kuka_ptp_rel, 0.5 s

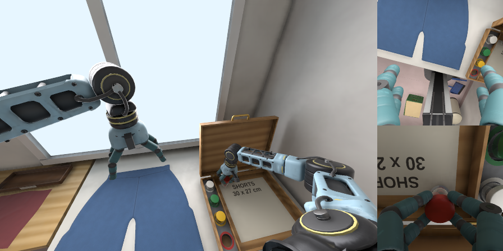R joints 33 69 -58 89 71 -68 -57, 425 -421 72, 0 0 -100, 26 97 0, 20, tips 19 -18 130, 19 18 130, -19 20 130, -19 -21 131. L joints 114 14 -88 89 -67 98 -12, 411 -15 454, 0 0 -100, 0 -100 0, 112, tips 19 66 131, 19 -66 131, -19 -66 131, -19 66 131. Torso joints 783. Base. Head -26 34. Camera 134 -41 741, 74 -36 -56, -43 -90 0

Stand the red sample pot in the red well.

R: PTP_REL {A1 -0.33, A2 -0.73, A3 -0.27, A4 -1.01, A5 -0.35, A6 0.67, A7 -0.27}
R: GRIP(5.0)
R: SET_index({index_x 0.0, index_y -2.3, index_z 0.0})
R: SET_middle({middle_x 0.0, middle_y -2.2, middle_z -0.4})
R: SET_ring({ring_x 0.0, ring_y 1.1, ring_z -0.5})
L: PTP_REL {A1 -0.56, A2 0.20, A3 -0.51, A4 0.62, A5 -0.48, A6 -0.73, A7 0.12}
SET_torso({t1 33.7})
